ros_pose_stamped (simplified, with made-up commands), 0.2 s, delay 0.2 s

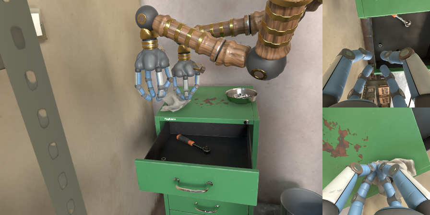R 775 101 899, 0 0 -100, 49 87 0, 3, tips 0 -10 179, 7 1 178, 0 13 179, -13 0 179. L 631 314 995, 0 0 -100, 0 -100 0, 36, tips 0 28 179, 27 0 179, 0 -28 179, -28 0 179. Camera -195 620 1297, 86 -34 -38, -40 -91 -10
right_pose: {position: {x: 0.7752, y: 0.1006, z: 0.8992}, orientation: {x: -0.252, y: -0.968, z: 0.000, w: 0.001}}
right_gripper: {position: 0.0034}
right_thumb: {thumb_x: 0.0000, thumb_y: -0.0102, thumb_z: 0.1788}
right_index: {index_x: 0.0073, index_y: 0.0009, index_z: 0.1781}
right_middle: {middle_x: 0.0005, middle_y: 0.0128, middle_z: 0.1793}
right_ring: {ring_x: -0.0127, ring_y: -0.0002, ring_z: 0.1793}
left_pose: {position: {x: 0.6306, y: 0.3138, z: 0.9950}, orientation: {x: 1.000, y: 0.000, z: -0.001, w: 0.000}}
left_gripper: {position: 0.0357}
left_thumb: {thumb_x: 0.0000, thumb_y: 0.0277, thumb_z: 0.1789}
left_index: {index_x: 0.0275, index_y: 0.0001, index_z: 0.1789}
left_middle: {middle_x: 0.0000, middle_y: -0.0275, middle_z: 0.1789}
left_ring: {ring_x: -0.0276, ring_y: 0.0002, ring_z: 0.1789}

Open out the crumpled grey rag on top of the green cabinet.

right_pose: {position: {x: 0.7778, y: 0.1007, z: 0.9120}, orientation: {x: -0.244, y: -0.970, z: 0.005, w: 0.000}}
right_gripper: {position: 0.0000}
right_thumb: {thumb_x: 0.0000, thumb_y: 0.0068, thumb_z: 0.1681}
right_index: {index_x: -0.0149, index_y: 0.0000, index_z: 0.1630}
right_middle: {middle_x: -0.0002, middle_y: -0.0126, middle_z: 0.1632}
right_ring: {ring_x: 0.0133, ring_y: 0.0002, ring_z: 0.1625}
left_pose: {position: {x: 0.6310, y: 0.3143, z: 0.9943}, orientation: {x: 1.000, y: 0.000, z: -0.001, w: 0.000}}
left_gripper: {position: 0.0360}
left_index: {index_x: 0.0279, index_y: 0.0000, index_z: 0.1791}
left_middle: {middle_x: 0.0000, middle_y: -0.0279, middle_z: 0.1791}
left_ring: {ring_x: -0.0280, ring_y: 0.0000, ring_z: 0.1790}
